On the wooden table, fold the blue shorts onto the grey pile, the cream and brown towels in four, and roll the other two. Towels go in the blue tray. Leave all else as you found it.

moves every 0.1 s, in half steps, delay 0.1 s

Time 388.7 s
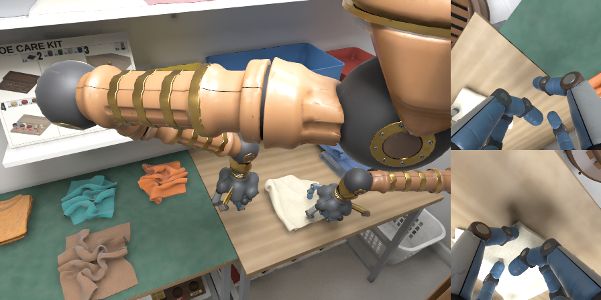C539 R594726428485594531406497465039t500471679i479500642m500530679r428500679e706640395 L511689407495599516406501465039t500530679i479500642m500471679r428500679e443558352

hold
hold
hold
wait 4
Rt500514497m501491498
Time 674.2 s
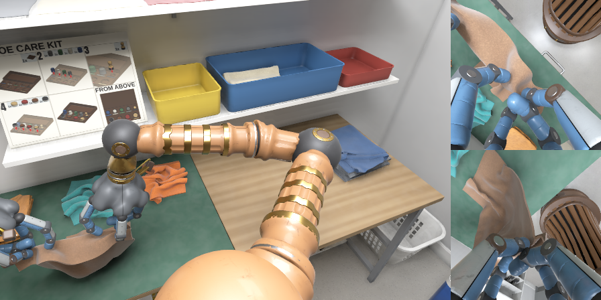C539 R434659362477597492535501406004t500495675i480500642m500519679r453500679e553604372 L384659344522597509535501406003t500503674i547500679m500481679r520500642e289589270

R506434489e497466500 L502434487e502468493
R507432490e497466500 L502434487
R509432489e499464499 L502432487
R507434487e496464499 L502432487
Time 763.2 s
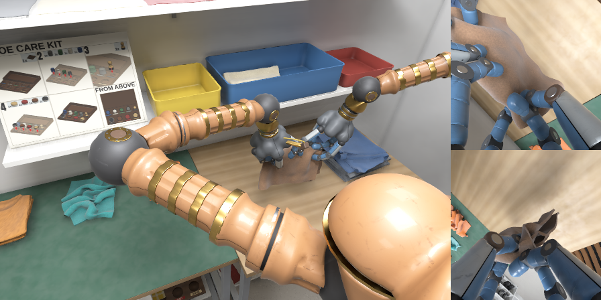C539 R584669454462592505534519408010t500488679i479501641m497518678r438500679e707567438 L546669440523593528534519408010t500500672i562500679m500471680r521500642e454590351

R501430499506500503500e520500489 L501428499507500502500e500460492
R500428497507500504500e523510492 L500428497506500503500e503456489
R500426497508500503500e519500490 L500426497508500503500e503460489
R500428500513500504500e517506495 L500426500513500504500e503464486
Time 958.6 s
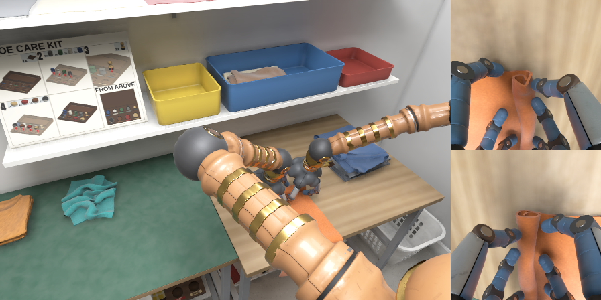C539 R575722459489595530456523413053t500476679i549500679m500549678r470501682e675607424 L538721444489595530411477539067t500525679i562500679m500438679r475500679e492593357

Ri511500500m500511500
Ri508500500m500509500
Ri505500500
hold
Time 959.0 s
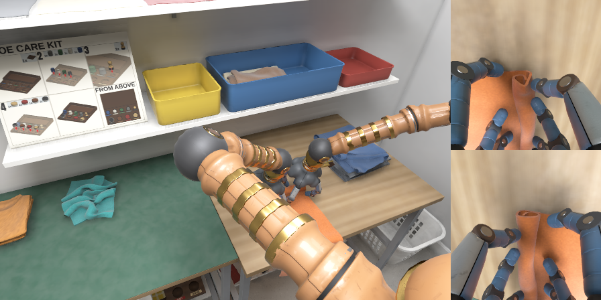C539 R575722459489595530456523413065t500476679i561500679m500561679r470501682e675607424 L538721444489595530411477539067t500525679i562500679m500438679r475500679e492593357

R501498496
R503498492496500499500 L503498494496500499500
R504498487492500497500 L507498490492500497500
R504498484490500496500 L509498489490500496500
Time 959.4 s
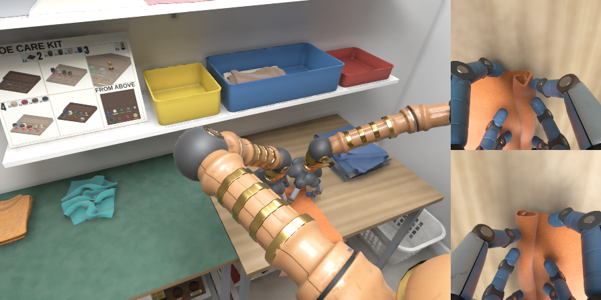C539 R575721458490595528456521413067t500476679i562500679m500562679r470501682e675607424 L538721444490595528411479540067t500525679i562500679m500438679r475500679e492593357

R504498484490500496500 L509498486489500497500
R506498483490500496500 L507498485489500497500
R509498480490500496500 L509500483492500497500
R509500480492500497500 L507500482492500497500
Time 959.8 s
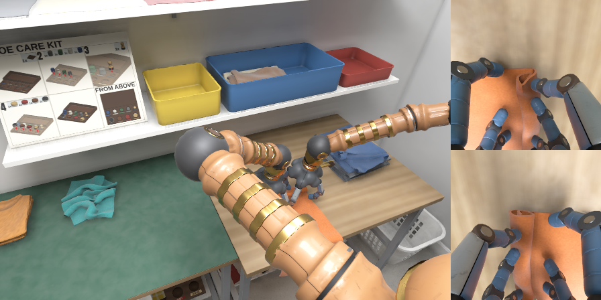C539 R576722454493598521457516411067t500476679i562500679m500562679r470501682e674607424 L540721441493598521410485541067t500525679i562500679m500438679r475500679e492594357

R509500480492500497500 L506500480492500497500
R507500479492500497500e494504500 L506500480492500497500
R507500479493500498500e493502498 L507500479494500497500e504502501
R507500479493500498500 L507500479494500497500e503504503
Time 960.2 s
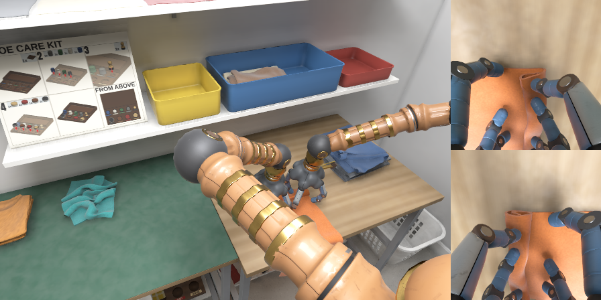C539 R578722450495599515457511410067t500476679i562500679m500562679r470501682e675608424 L541722436495599515410489542067t500525679i562500679m500438679r475500679e491595357

R509500480494500497500 L509500480493500498500
R506502486496500499500 L506500486
hold
hold
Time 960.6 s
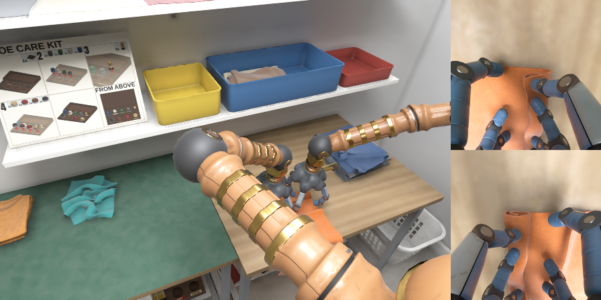C539 R579722446496599511457508410067t500476679i562500679m500562679r470501682e676608424 L543722433496599511410491542067t500525679i562500679m500438679r475500679e491594357

hold
R503496492487500496500 L504498493487500496500
R506494486476500490500 L510496487475500491500
R504496484477500491500 L511496486477500491500
R506498483483500494500 L507498485483500494500
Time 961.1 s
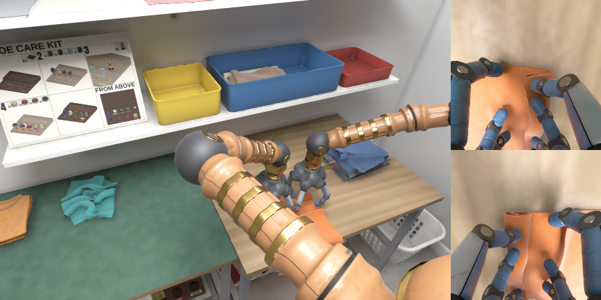C539 R580722445499600502457502410067t500476679i562500679m500562679r470501682e674609424 L544722432499600502410498543067t500525679i562500679m500438679r475500679e492597358

R507498485487500496500 L504496484487500496500
R507498485489500497500 L506496483489500497500e508510506
R506498483492500497500e490508498 L506500483492500497500e511508506
R506500483494500497500e490502498 L507500485494500497500e506512503
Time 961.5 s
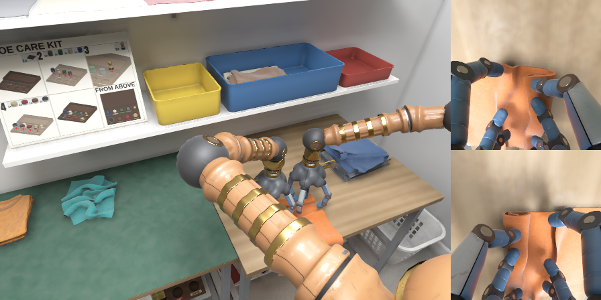C539 R581722441503600491457493410067t500476679i562500679m500562679r470500682e673612424 L545722428503600491410507542067t500525679i562500679m500438679r475500679e493599358

R504500484496500499500e489504500 L506500486496500499500
R504502484496500499500e496510499 L506502483496500499500
R504500490
R504500496499500499500 L501498496
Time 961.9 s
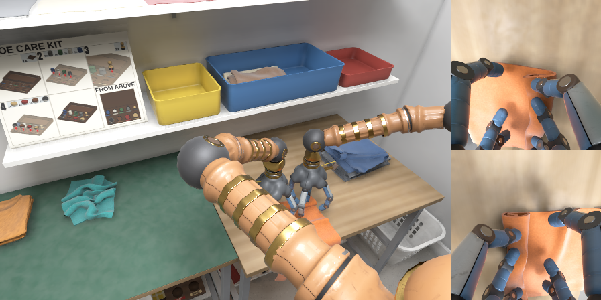C539 R582722438504599487457490410067t500476679i562500679m500562679r471500682e673612424 L546722425505599487410510542067t500525679i562500679m500438679r475500679e492600358

hold
hold
hold
hold
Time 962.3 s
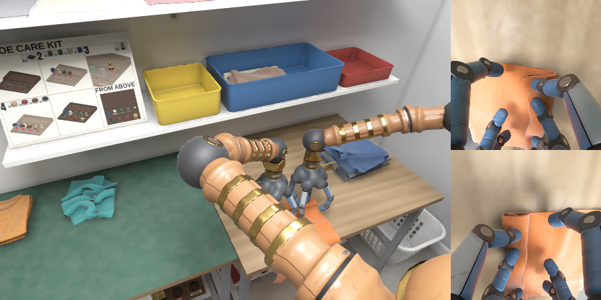C539 R582722438505599487457490410067t500476679i562500679m500562679r471500682e673612424 L547722424505599487410510542067t500525679i562500679m500438679r475500679e492600358

R501494499 L501494499
R501490499 L504488499
R503486497 L504486499
R501486499 L504486499
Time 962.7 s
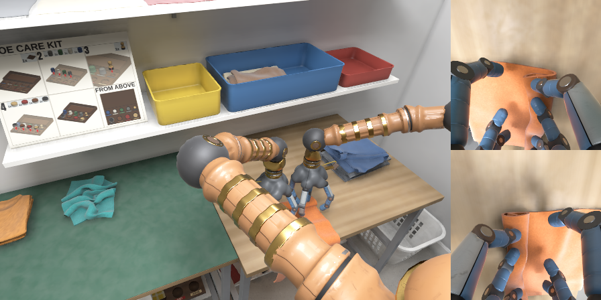C539 R582721438505599487457490410067t500476679i562500679m500562679r471500682e673611424 L547721425505599487410510542067t500525679i562500679m500438679r475500679e492599358

R501484501501500501500 L503484500
R500482503 L500482503501500501500
R499480501503500500500 L499480504504500501500
R499480501504500501500 L500480503
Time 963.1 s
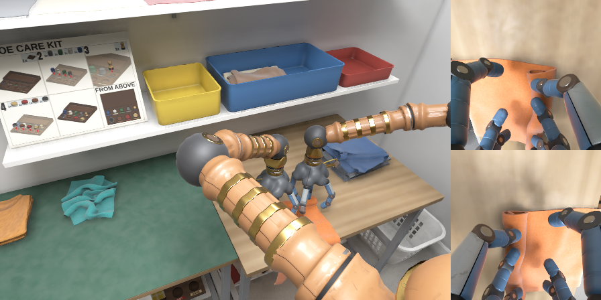C539 R582718438504599487457490410067t500476679i562500679m500562679r471501682e674610424 L547718425505599487410509542067t500525679i562500679m500438679r475500679e492597358

R499482501 L499482501501500501500
R499484501503500500500e494488500 L499484501501500501500
R499490501 L500490500503500500500
hold
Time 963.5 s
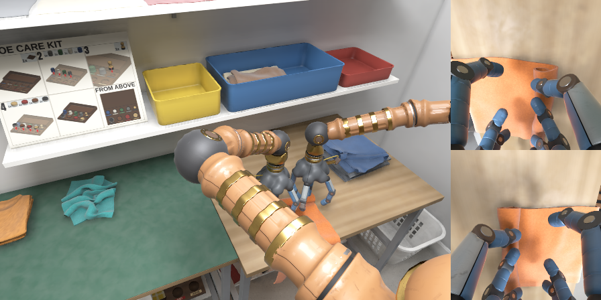C539 R582714439504599490457492410067t500476679i562500679m500562679r471501682e675607424 L547714426504599489410508542067t500525679i562500679m500438679r475500679e492595357

L501498499
R501498499
hold
hold
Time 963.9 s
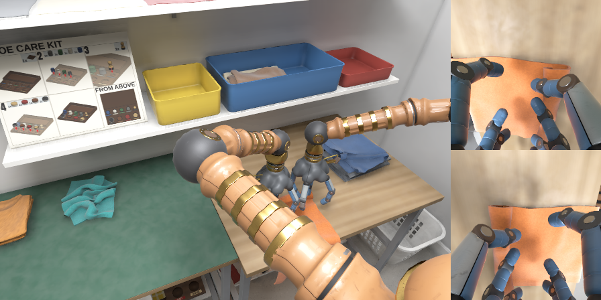C539 R582714439504599490457493410067t500476679i562500679m500562679r471501682e674606424 L547714426504599490410508542067t500525679i562500679m500438679r475500679e491594357

Lt500509498i510500500m500490500r493500500
hold
Lt500511499i509500500r493500500
Lt500515501r493500499
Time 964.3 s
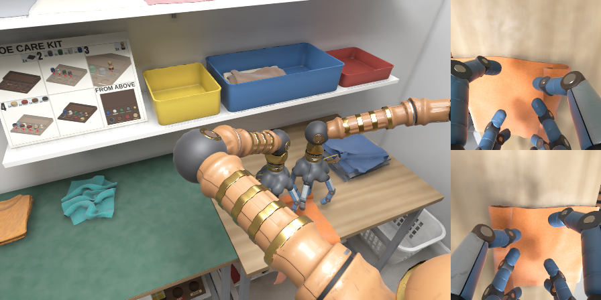C539 R582714439504599490457493410067t500476679i562500679m500562679r471501682e675606424 L547714426504599490410508542080t500531678i568500679m500432679r471500679e491594357

Lt500517502r493500499
Lt500518501r493500499
Lt500518500r491500500
Lt500512500r490500501
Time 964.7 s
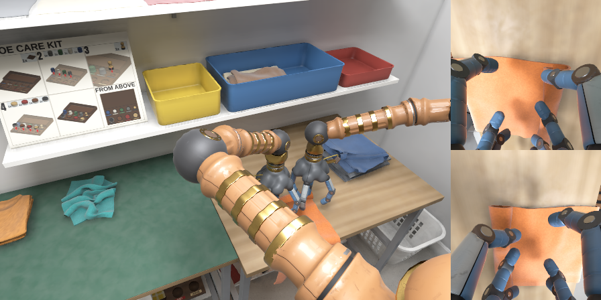C539 R582714439504599490457493410067t500476679i562500679m500562679r471501682e675606424 L547714426504599490410508542102t500550679i572500679m500429679r463500678e491594357

Lr489500501
Lr489500501
Lr489500501
Lr489500500
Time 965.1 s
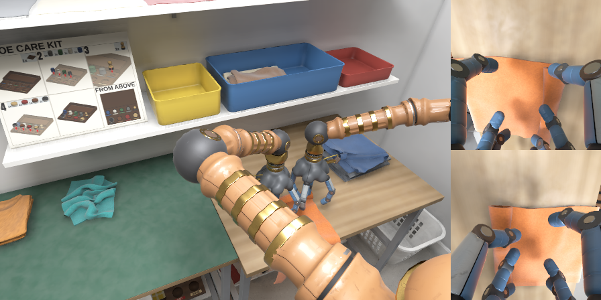C539 R582714439504599490457493410067t500476679i562500679m500562679r471501682e675606424 L547714426504599490410508542114t500562679i572500679m500429679r451500679e491594357

Rt500489499i510500500m500510500r493500500 Lr490500500
Rt500491498
Rt500489499r493499500
Rt500485501r493499499
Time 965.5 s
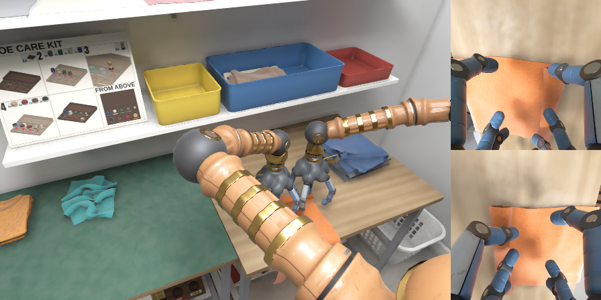C539 R582714439504599490457493410081t500468678i569500679m500569679r466501682e675606424 L547714426504599490410508542114t500562679i572500679m501429679r439500679e491594357

Rt500483502r493499499
Rt500482501r493500499
Rt500483501r493500499
Rt500488500r493500499
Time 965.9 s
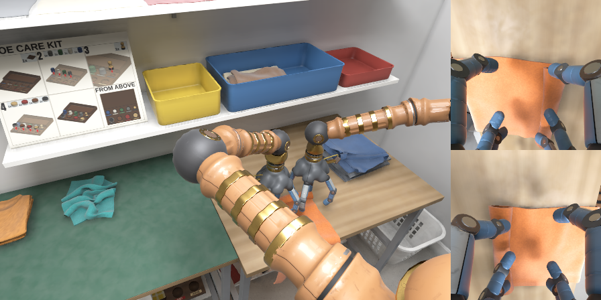C539 R582714439504599490457493410102t500450679i572500679m500571679r459500681e675606424 L547714426504599490410508542114t500562679i572500679m501429679r438500679e491594357

Rr493500499
Rr492500499
Rr491500499
Rr490500500 Lm499499500
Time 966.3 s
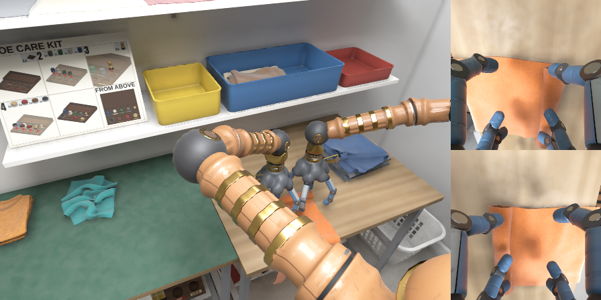C539 R582714439504599490457493410113t500438679i572500679m500571679r451500679e675606424 L547714426504599490410508543114t500562679i572500679m501429679r438500679e491594357

Rr490500500
hold
hold
R500498497
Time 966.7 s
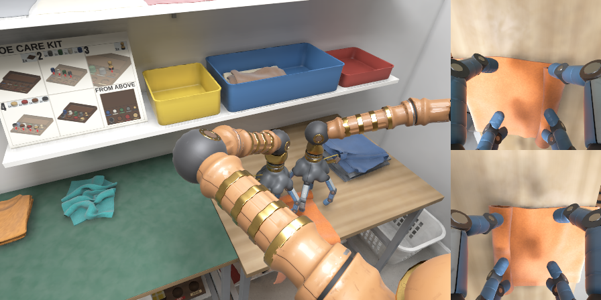C539 R582714439504599490457493410114t500438679i572500679m500571679r440500679e675606424 L547714426504599490410508543114t500562679i572500679m501428679r438500679e491594357

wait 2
Lt500484501i488500501m499511501r507500503
Li494500503m499510502
Rm500501500 Lt500483500i494500503m500510501
Lt500490499i493500502m500511500r507500502
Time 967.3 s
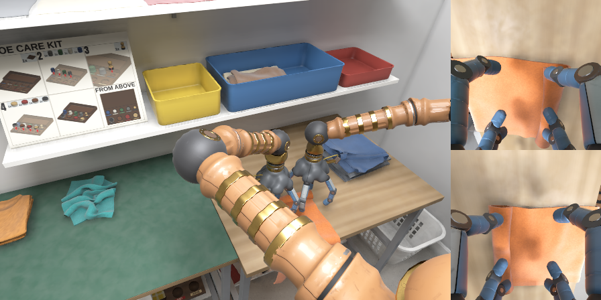C539 R582714439504599490457493410114t500438679i572500679m500572679r438500679e675606424 L547714426504599490410508543096t500550680i565500680m500435680r442500681e491594357

Li493500502m500512500r507500502
Li493500503m500511500r507500502
Li493500502m500511500r507500502
Li493500502m500511499r507500501
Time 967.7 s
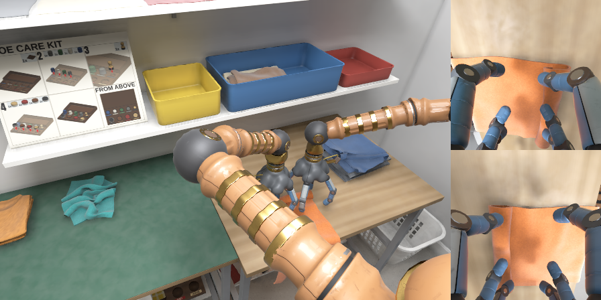C539 R582714439504599490457493410114t500438679i572500679m500572679r438500679e675606424 L547714426504599490410508542074t500540679i560500684m500448680r449500684e491594357

Li491500501m500510499r509500500
Li490500500r511500499
Li489500499r511500498
Li488500499r511500498
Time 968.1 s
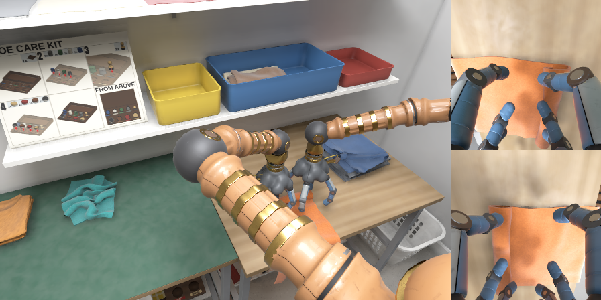C539 R582714439504599490457493410114t500438679i572500679m500572679r438500679e675606424 L547714426504599490410508542062t500540679i550500685m500459679r459500684e491594357

Rt500514500i487500500m500487500r511500500 Li489500499r511500498
Rt500516501i494500503m500489501r507500502 Li489500498r511500498
Rt500516500i494500503m500490501r507500502 Li488500497r511500497
Rt500512500i493500503m500490501r507500502 Li488500497r511500497
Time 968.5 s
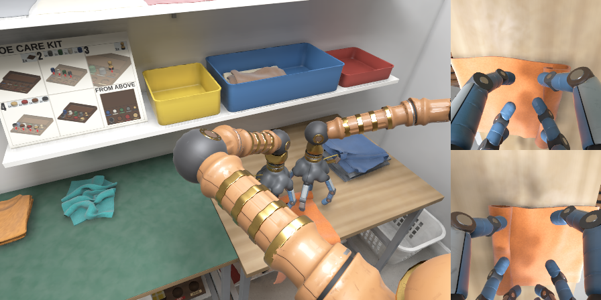C539 R582714439504599490457493410095t500449679i565500680m500564679r444500680e675606424 L547714426504599490410508542061t500540679i537500684m500460679r472500682e491594357

Rt500507499i493500502m500490500r507500502 Li489500498
Ri493500502m500489500r507500502 Li489500497
Ri493500502m500489500r507500502 Li491500498
Ri493500502m500489499r507500501 Li494500498
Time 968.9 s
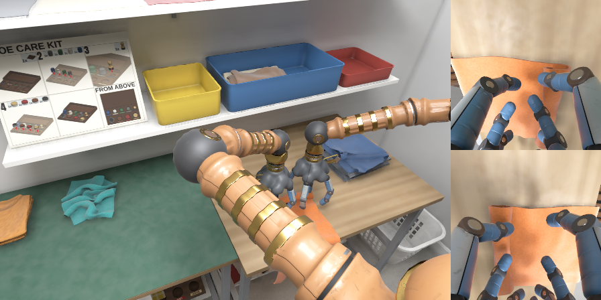C539 R582714439504599490457493410073t500460679i559500683m500553680r451500683e675606424 L547714426504599490410508542061t500540679i523500681m500460679r483500679e491594357

Ri493500501m500490499r507500501
Ri491500500r508500500
Ri489500499r509500499
Ri489500500r510500499
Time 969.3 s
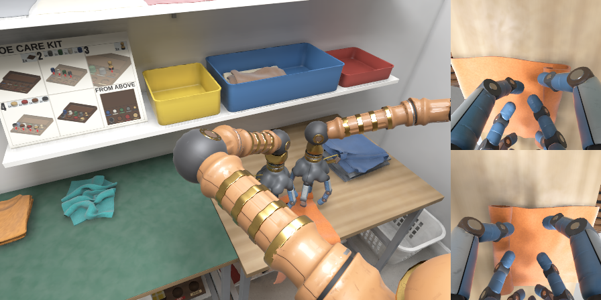C539 R582714439504599490457493410061t500460679i550500685m500541679r459500684e675606424 L547714426504599490410508542061t500540679i518500679m500460679r483500679e491594357

Ri489500499r510500498
Ri489500498r511500498
Ri488500497r511500497 L500500497
R500500497i488500497r511500497
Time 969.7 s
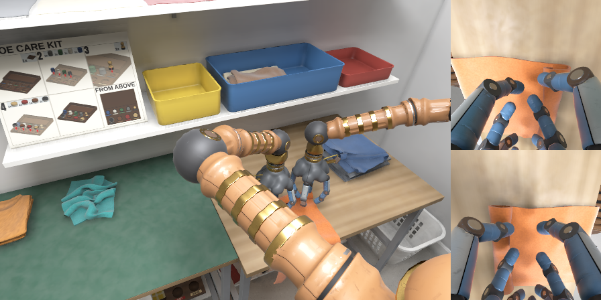C539 R582714439504599490457493410060t500460679i537500684m500540679r471500682e675606424 L547714426504599490410508542061t500540679i518500679m500460679r483500679e491594357

Ri489500498r508500498 L501500499
Ri490500497
Ri491500497
hold
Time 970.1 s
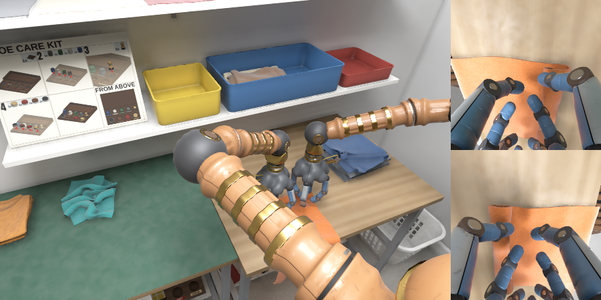C539 R582714439504599490457493410060t500460679i524500681m500540679r482500679e674606424 L547714426504599490410508542061t500540679i518500679m500460679r483500679e491595357

Ri496500499
R501500499 L500500497
hold
R501500499
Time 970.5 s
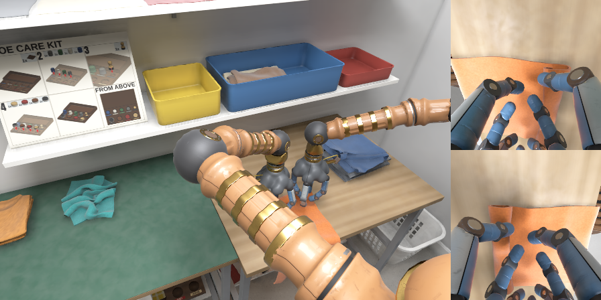C539 R582714439504599490457493410060t500460679i518500679m500540679r482500679e674606424 L547714426504599490410508542061t500540679i518500679m500460679r483500679e491595357

L501500499
hold
hold
R500500497
R500502497 L500500497
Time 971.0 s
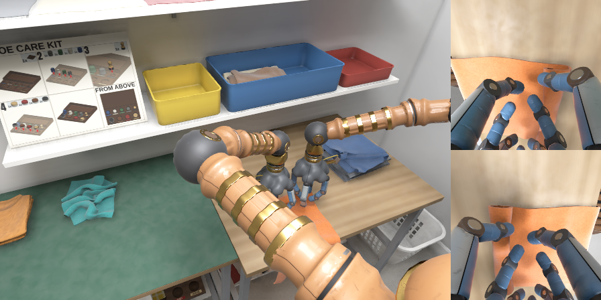C539 R582714439504599490457493410060t500460679i517500679m500540679r482500679e674606424 L547714426504599490410508542061t500540679i518500679m500460679r483500679e491595357

hold
hold
hold
L501500499e510500507
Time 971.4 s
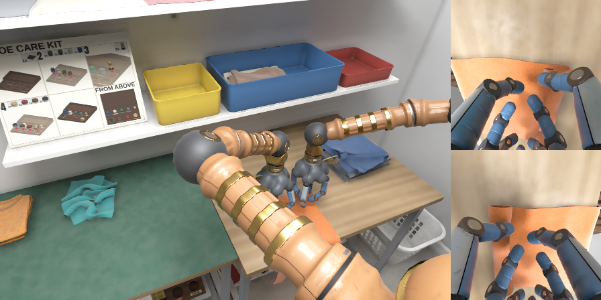C539 R582715439504599490457493410060t500460679i517500679m500540679r482500679e674607424 L547715426504599490410508542061t500540679i518500679m500460679r483500679e491595357

R501500499 L501502499e508504509
hold
hold
hold
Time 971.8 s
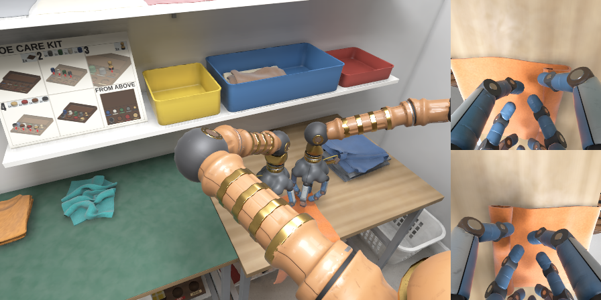C539 R582715439504599490457493410060t500460679i517500679m500540679r482500679e674606424 L547715426504599490410508542061t500540679i518500679m500460679r483500679e492594357

hold
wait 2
R501500499
L501500499
R500500497
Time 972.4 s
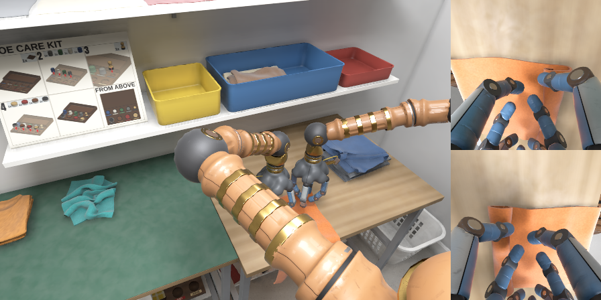C539 R582715439504599490457493410060t500460679i517500679m500540679r482500679e674607424 L547715426504599490410508542061t500540679i518500679m500460679r483500679e492594357

R500500497 L500500497
hold
hold
L501500499
R501500499
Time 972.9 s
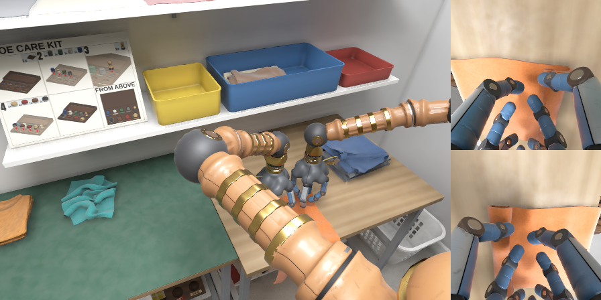C539 R582716439504599490457493410060t500460679i517500679m500540679r482500679e674607424 L547715426504599490410508542061t500540679i518500679m500460679r483500679e492595357

L501500499
hold
hold
hold
R500500506504488504500 L498498507504512501500
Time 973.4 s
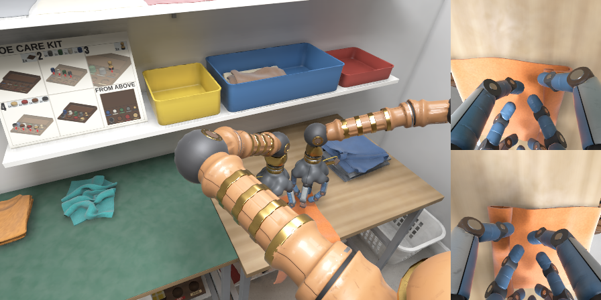C539 R582716439504599490457493410060t500460679i517500679m500540679r482500679e674607424 L547716426504599490410508542061t500540679i518500679m500460679r483500679e492595357

R497500514508474506500 L494498517510524502500
R496498518511470506500 L493498518511528503500
R494498517511472506500 L493498518511530503500e504502504
R496498516511472506500 L493498518513530502500e503500503
